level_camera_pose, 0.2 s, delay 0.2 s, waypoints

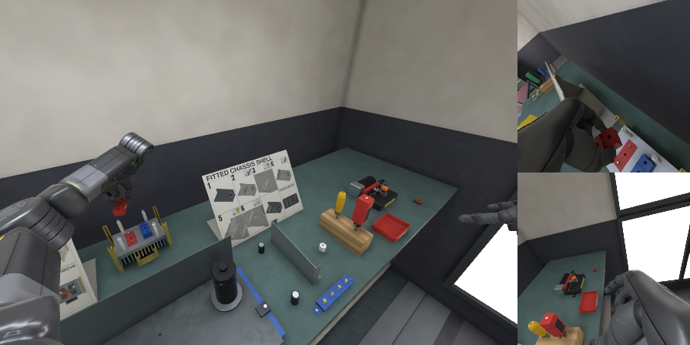R 453 276 312, -27 64 72, 93 0 36, 54, tips 15 0 124, 15 94 125, 6 44 74, -10 40 66, -21 39 59. L -471 434 549, -2 100 5, 95 0 31, 12, tips 15 -27 124, 15 -64 126, 7 -45 63, -10 -43 56, -22 -42 51. Base. Head 24 31. Camera 657, 0 50 86, 100 0 0
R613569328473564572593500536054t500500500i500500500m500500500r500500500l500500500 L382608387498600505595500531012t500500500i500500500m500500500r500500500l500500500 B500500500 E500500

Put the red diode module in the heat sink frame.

R613569328473564572593500536055r500500499 L381618386498600504589500545000t501479494i504520493r500501500l501502502 B501500500
